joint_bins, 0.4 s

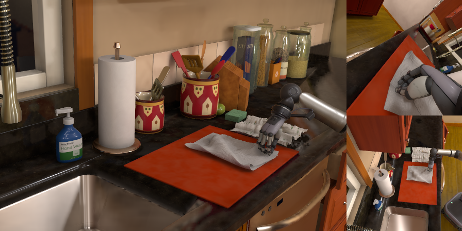R joints 140 131 66 106 -86 -92 -51, 288 -457 935, 0 0 -100, 83 56 0, 4, tips 13 31 104, 18 48 105, 3 48 106, -10 48 102. Torso joints 764. Camera 818 771 1487, -16 -93 -33, -99 15 5

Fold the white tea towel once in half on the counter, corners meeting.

127 128 130 125 129 126 124 11 128 128 128 128 128 128 128 128 128 128 128 128 128
